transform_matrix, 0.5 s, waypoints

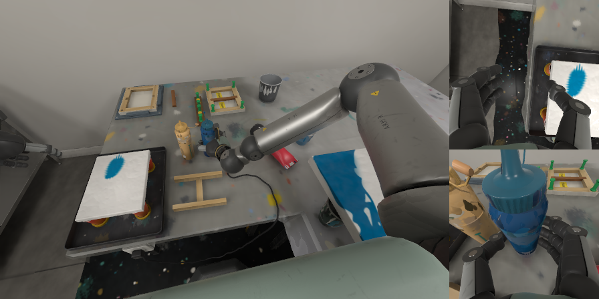R 629 -48 101, 86 22 -47, 24 -97 -1, 49, tips 0 -35 145, 23 31 146, 0 32 147, -23 31 147. L 571 495 207, 41 0 -91, -1 -100 0, 76, tips 0 48 145, 23 -46 147, 0 -46 146, -23 -46 147. Base. Camera 130 -13 648, 62 -12 -78, -19 -98 0
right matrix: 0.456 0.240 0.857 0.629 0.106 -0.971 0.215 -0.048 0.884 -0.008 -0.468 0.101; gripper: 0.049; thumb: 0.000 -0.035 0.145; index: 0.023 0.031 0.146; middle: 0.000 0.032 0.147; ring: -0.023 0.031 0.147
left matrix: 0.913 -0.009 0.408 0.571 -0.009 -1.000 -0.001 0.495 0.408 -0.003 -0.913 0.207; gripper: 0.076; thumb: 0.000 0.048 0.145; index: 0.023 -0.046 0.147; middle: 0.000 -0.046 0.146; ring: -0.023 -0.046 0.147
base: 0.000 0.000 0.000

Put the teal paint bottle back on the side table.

right matrix: 0.456 0.241 0.857 0.629 0.105 -0.971 0.216 -0.047 0.884 -0.009 -0.468 0.098; gripper: 0.053; thumb: 0.000 -0.038 0.145; index: 0.023 0.033 0.147; middle: 0.000 0.034 0.147; ring: -0.023 0.033 0.147
left thumb: 0.000 0.047 0.145; ring: -0.023 -0.045 0.147
